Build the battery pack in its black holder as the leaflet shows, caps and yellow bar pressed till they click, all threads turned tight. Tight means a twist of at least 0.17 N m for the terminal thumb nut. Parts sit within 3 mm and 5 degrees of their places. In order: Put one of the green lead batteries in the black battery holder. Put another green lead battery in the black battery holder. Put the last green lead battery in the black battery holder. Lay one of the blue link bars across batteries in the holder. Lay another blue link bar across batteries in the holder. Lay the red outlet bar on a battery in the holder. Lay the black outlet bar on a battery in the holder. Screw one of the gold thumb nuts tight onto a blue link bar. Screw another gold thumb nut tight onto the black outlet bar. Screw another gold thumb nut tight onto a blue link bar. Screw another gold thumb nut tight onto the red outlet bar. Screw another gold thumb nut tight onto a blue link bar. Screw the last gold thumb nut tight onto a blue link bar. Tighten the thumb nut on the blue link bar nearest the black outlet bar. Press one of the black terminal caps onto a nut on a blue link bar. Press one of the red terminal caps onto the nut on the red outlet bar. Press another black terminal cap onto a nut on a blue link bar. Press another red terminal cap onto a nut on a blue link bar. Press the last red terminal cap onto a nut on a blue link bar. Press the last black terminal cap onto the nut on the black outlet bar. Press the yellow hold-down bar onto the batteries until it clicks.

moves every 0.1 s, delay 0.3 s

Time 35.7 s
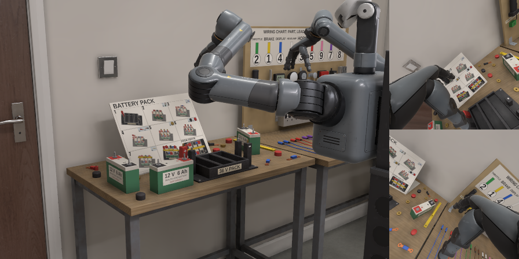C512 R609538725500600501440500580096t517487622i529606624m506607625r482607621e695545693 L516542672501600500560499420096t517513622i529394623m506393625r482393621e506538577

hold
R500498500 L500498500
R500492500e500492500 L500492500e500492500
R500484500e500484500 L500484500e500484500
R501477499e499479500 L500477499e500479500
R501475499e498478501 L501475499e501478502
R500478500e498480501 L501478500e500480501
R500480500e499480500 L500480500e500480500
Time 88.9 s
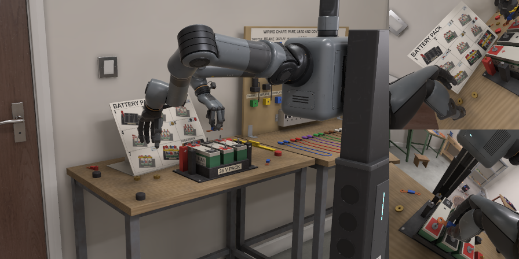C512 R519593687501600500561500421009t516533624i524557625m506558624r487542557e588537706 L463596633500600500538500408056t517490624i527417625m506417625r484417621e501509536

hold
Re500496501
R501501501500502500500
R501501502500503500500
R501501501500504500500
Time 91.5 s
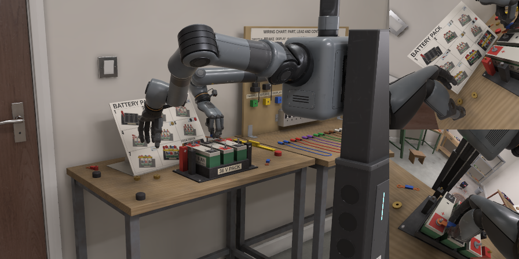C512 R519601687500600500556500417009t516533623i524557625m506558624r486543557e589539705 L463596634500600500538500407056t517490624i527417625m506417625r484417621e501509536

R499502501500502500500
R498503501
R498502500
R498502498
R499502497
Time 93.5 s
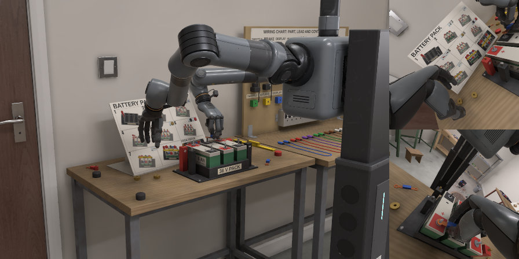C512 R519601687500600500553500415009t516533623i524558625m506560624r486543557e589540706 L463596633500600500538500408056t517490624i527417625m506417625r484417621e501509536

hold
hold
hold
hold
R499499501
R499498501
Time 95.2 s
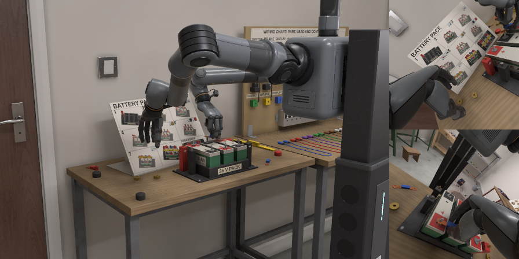C512 R519601688500600500551500414009t518533623i524557625m506558624r486543557e589540706 L463596634500600500538500407056t517490624i527417625m506417625r484417621e501509536

R503502501
R501502503
R500502504
R499503503
R497503502
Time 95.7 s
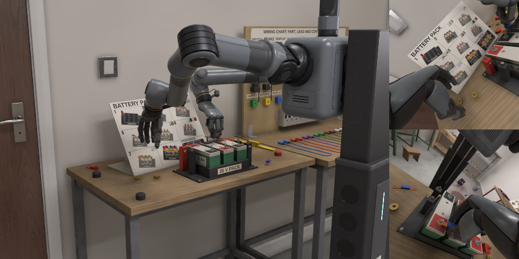C512 R519601688499600500551501414009t516532623i524556624m506558624r486543557e591541707 L463596633500600500538500408056t517490624i527417625m506417625r484417621e501509536

R498503500
R500503498
R501504498
R501506499
R500500500
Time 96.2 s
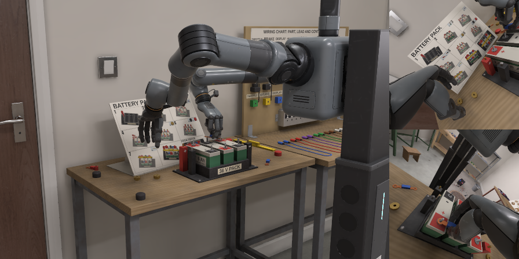C512 R519601688500600500551500414009t517532623i524557624m506558624r486543557e589541706 L463596633500600500538500408056t517490624i527417625m506417625r484417621e501509536

R500499499
hold
hold
hold
hold
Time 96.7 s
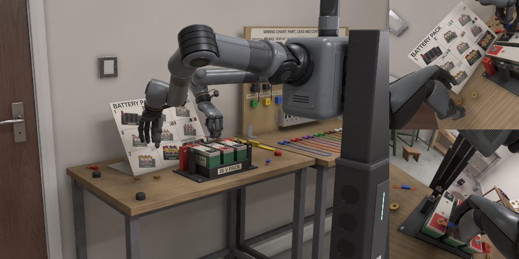C512 R519601688500600500551500414009t517532623i524557624m506558624r486543557e590541706 L463596634500600500538500407056t517490624i527417625m506417625r484417621e501509536

hold
R501502499
hold
R501503499
hold
hold
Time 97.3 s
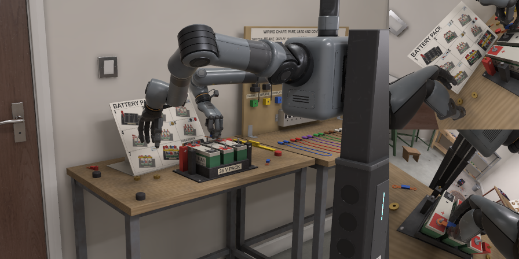C512 R519601688500600500551500414009t517532623i524557624m506558624r486543557e590541706 L463596634500600500538500407056t517490624i527417625m506417625r484417621e501509536

R500501500
R501501499
hold
R500500499
R499500499
hold
R499499500
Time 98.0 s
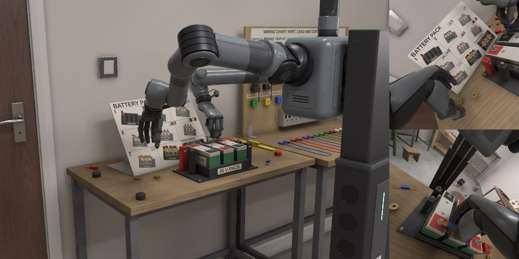C512 R519601688500600500551500414009t516532623i524557624m506558624r486543557e590541706 L463596634500600500538500408056t517490624i527417625m506417625r484417621e501509536

R499500501
R499502501
R499503500
hold
R500503500
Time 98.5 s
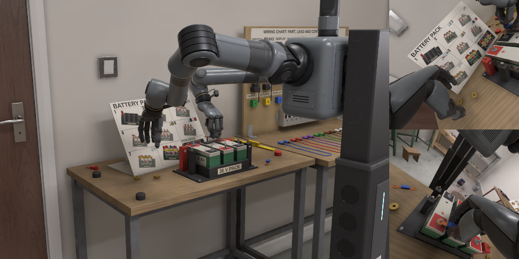C512 R519601688500600500551500414009t517532623i524557624m506558624r486543557e590541706 L463596634500600500538500407056t517490624i527417625m506417625r484417621e501509536

R499503501
R500501501
hold
R501501502
R502500501
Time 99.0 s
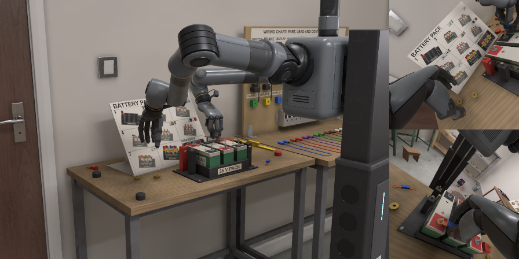C512 R519601688500600500551500414009t517532623i524557624m506558624r486543557e590541706 L463596634500600500538500407056t517490624i527417625m506417625r484417621e501509536

hold
R501502500
hold
R501503500
R502503501 L500500501
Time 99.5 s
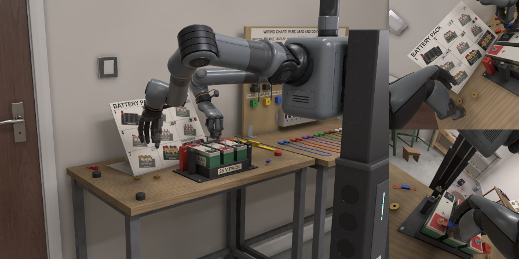C512 R519601688500600500551500414009t516532623i524557624m506558624r486543557e590541706 L463596633500600500538500408056t517490624i527417625m506417625r484417621e501509536

R502502500
R502501499
hold
R501500499
R501500498
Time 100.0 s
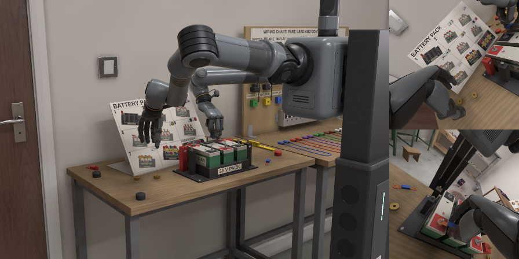C512 R519601688500600500551500414009t516532623i524557624m506558624r486543557e590541706 L463596634500600500538500408056t517490624i527417625m506417625r484417621e501509536

R500501498
R500502500 L500500499
R500503500 L500500499
R499503499
R499502500
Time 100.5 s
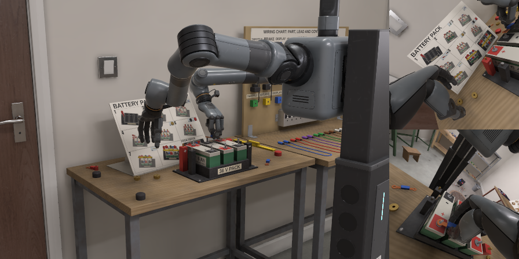C512 R519601687500600500551500414009t516532623i524556624m506558624r486543557e591541706 L463596634500600500538500407056t517490624i527417625m506417625r484417621e501509536

R498501500
R497501499
R497501499
R496500500
R498500500
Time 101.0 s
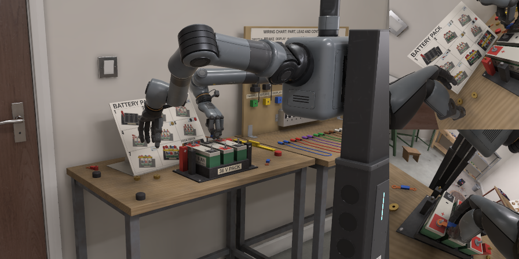C512 R519601687500600500551500414009t516532623i524556624m506559624r486543557e590541706 L463596634500600500538500407056t517490624i527417625m506417625r484417621e501509536

R500501500
R500502499
R500503499
hold
R499503499
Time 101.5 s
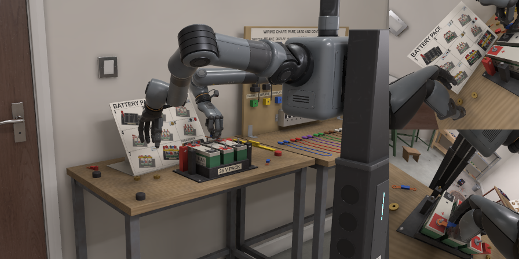C512 R519601687500600500551500414009t516532623i524557624m506558624r486543557e590541706 L463596634500600500538500407056t517490624i527417625m506417625r484417621e501509536

R497501500
R497501500
R497501500
R498500501
R499501501
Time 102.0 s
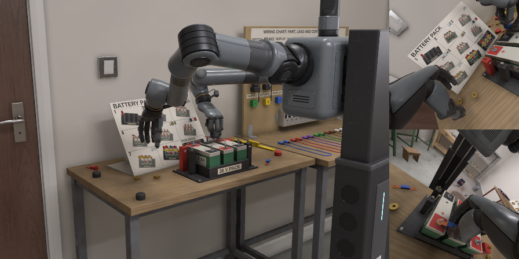C512 R519601688500600500551500414009t516532623i524557624m506558624r486543557e590541706 L463596633500600500538500408056t517490624i527417625m506417625r484417621e501509536

R499502500
R499502500
R500503500
hold
R499502501
R499501502
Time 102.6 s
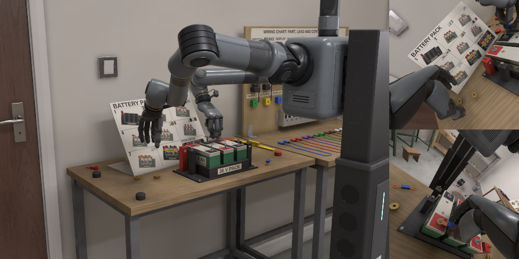C512 R519601688500600500551500414009t517532623i524557624m506558624r486543557e590541706 L463596633500600500538500408056t517490624i527417625m506417625r484417621e501509536

hold
R501500502
hold
R500502502
hold
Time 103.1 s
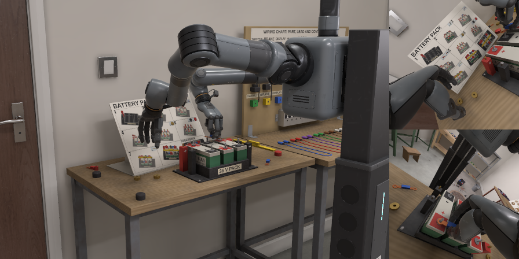C512 R519601688500600500551500414009t517532623i524557624m506558624r486543557e590541706 L463596633500600500538500408056t517490624i527417625m506417625r484417621e501509536

R501503502 L501500501
R501503503
R502501503
R503501502
R501502502
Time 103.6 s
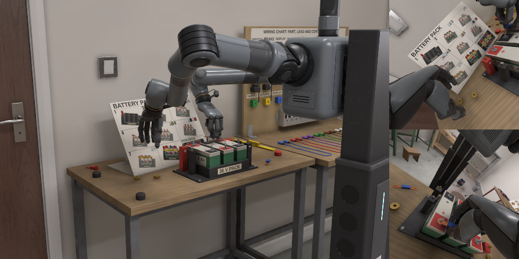C512 R519601688500600500551500414009t516532623i524557624m506558624r486543557e590541706 L463596633500600500538500408056t517490624i527417625m506417625r484417621e501509536

R500503502
hold
R500503501
R500504501 L499500500
hold
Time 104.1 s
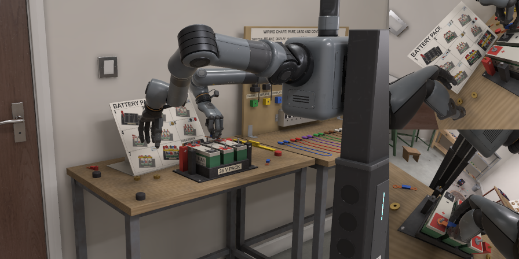C512 R519601688500600500551500414009t516532623i524557624m506558624r486543557e590541706 L463596633500600500538500408056t517490624i527417625m506417625r484417621e501509536

R502502501
hold
R501503500 L500500501
R501504500
hold
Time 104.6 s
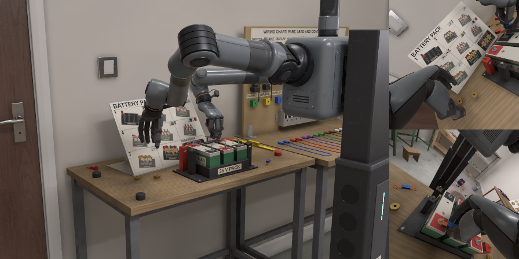C512 R519601688500600500551500414009t516532623i524557624m506558624r486543557e590542706 L463596633500600500538500407056t517490624i527417625m506417625r484417621e501509536

hold
R502503500
R502502499
R500502499
R500503500
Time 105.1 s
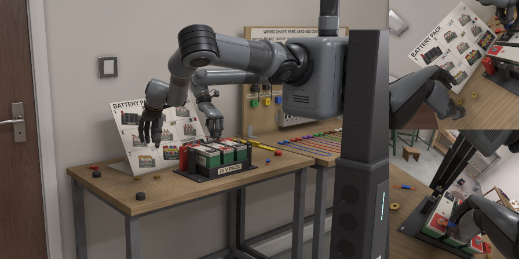C512 R519601688499600500551500414009t516532623i524557624m506558624r486543557e590542706 L463596633500600500538500407056t517490624i527417625m506417625r484417621e501509536

hold
R500504500
hold
R501502498
hold
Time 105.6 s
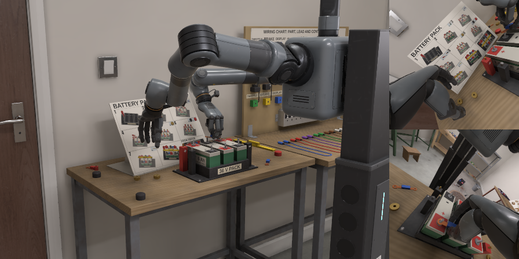C512 R519601688500600500551500414009t516532623i524557624m506558624r486543557e590542706 L463596633500600500538500407056t517490624i527417625m506417625r484417621e501509536

R500503500
R500503500
hold
hold
R500503499
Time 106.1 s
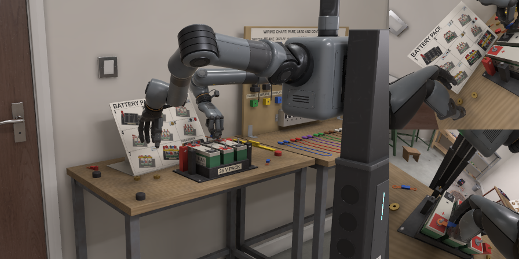C512 R519601688500600500551500414009t516532623i524557624m506558624r486543557e590542706 L463596634500600500538500407056t517490624i527417625m506417625r484417621e501509536

R500502497
R500501497
R499501497
R499500497
R499501498
R500502499
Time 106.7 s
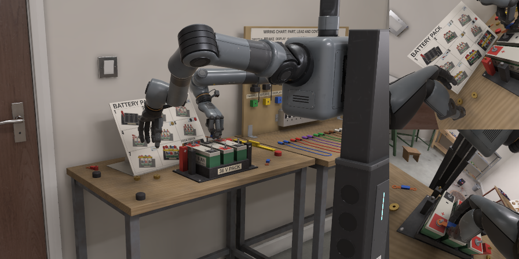C512 R519601687500600500551501414009t516532623i524556624m506558624r486543557e591542706 L463596634500600500538500407056t517490624i527417625m506417625r484417621e501509536

R500502499
R500503499
hold
R498502498
R497501497
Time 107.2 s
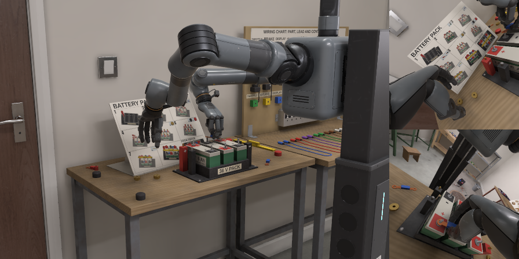C512 R519601687500600500551501414009t516532623i524556624m506558624r486543557e590542706 L463596634500600500538500407056t517490624i527417625m506417625r484417621e501509536

hold
R496501497
R497500498
R499501499
R499502499
R499503499
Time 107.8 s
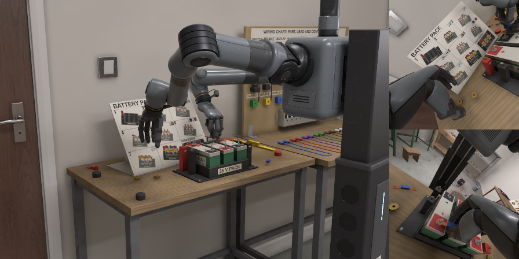C512 R519601687500600500551500414009t517532623i524556624m506558624r486543557e590542705 L463596634500600500538500407056t517490624i527417625m506417625r484417621e501509536

hold
hold
R497502499
R496501499
R496501499
R496500499
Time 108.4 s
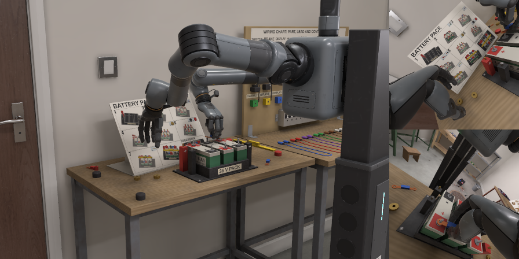C512 R519601687500600500551500414009t516532623i524556624m506558624r486543557e590542706 L463596633500600500538500408056t517490624i527417625m506417625r484417621e501509536

R498500499
R499502499t501519494i499487495m500493497
hold
R499503499
hold
